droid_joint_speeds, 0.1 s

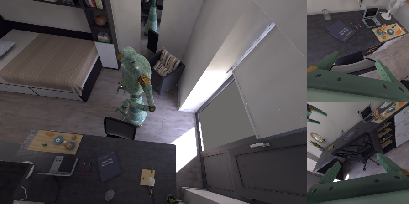R joints -41 22 -24 109 -56 11 -114, 198 -93 993, 70 61 -37, 52 -79 -31, 110. L joints 7 45 -29 131 33 -97 -92, 423 282 1149, 71 15 -69, 21 -98 1, 110. Torso joints 583. Base. Camera 556 878 2445, -39 -34 -85, -78 62 11

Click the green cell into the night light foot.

[-0.01, 0.00, 0.02, 0.00, 0.00, 0.02, -0.01, 0.00, 0.00, -0.01, 0.00, 0.01, 0.00, -0.02, 0.01, 0.00, 0.000, 0.087, -0.116, 0.11]
